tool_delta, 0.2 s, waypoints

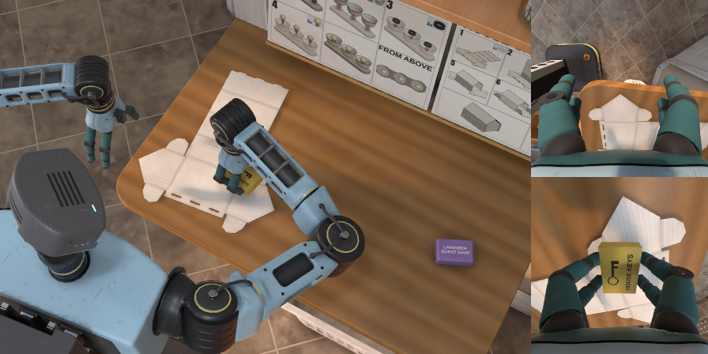R -121 1527 809, 1 100 0, -63 1 -77, 44, tips 19 -29 131, 19 31 131, -19 31 131, -19 -30 131. L -404 1506 901, -3 100 0, 41 1 91, 112, tips 19 66 131, 19 -66 131, -19 -66 131, -19 66 131. Camera 1582, -4 88 47, 100 5 0

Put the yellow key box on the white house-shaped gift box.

R426548502499499470485t500514497i500477494m500477494r500521494 L500501500
